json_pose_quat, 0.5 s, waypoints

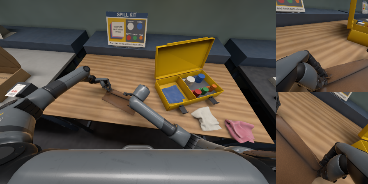R 461 1 52, -20 12 -97, 96 -19 -22, 0, tips 16 39 124, 24 49 124, 6 49 125, -14 43 56. L 569 230 56, -46 -49 -74, -85 49 20, 0, tips 16 -37 124, 24 -49 124, 6 -48 125, -14 -42 56. Base. Head 0 55. Camera 122 0 660, 57 0 -82, 0 -100 0
{"right": {"position": [0.461, 0.001, 0.052], "rotation": [0.112, -0.770, -0.627, 0.039], "gripper": 0.000, "thumb": [0.016, 0.039, 0.124], "index": [0.024, 0.049, 0.124], "middle": [0.006, 0.049, 0.125], "ring": [-0.014, 0.043, 0.056]}, "left": {"position": [0.569, 0.230, 0.056], "rotation": [0.346, 0.494, -0.792, 0.091], "gripper": 0.000, "thumb": [0.016, -0.037, 0.124], "index": [0.024, -0.049, 0.124], "middle": [0.006, -0.048, 0.125], "ring": [-0.014, -0.042, 0.056]}, "base": [0.000, 0.000, 0.000], "head": [0.001, 0.961]}

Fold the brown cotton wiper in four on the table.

{"right": {"position": [0.476, -0.008, 0.026], "rotation": [0.133, -0.774, -0.616, 0.056], "thumb": [0.019, 0.058, 0.117], "index": [0.023, 0.040, 0.120], "middle": [0.006, 0.040, 0.120], "ring": [-0.013, 0.042, 0.056]}, "left": {"position": [0.581, 0.224, 0.031], "rotation": [0.357, 0.515, -0.777, 0.061], "thumb": [0.019, -0.057, 0.116], "index": [0.023, -0.039, 0.121], "middle": [0.006, -0.040, 0.121], "ring": [-0.013, -0.042, 0.057]}}
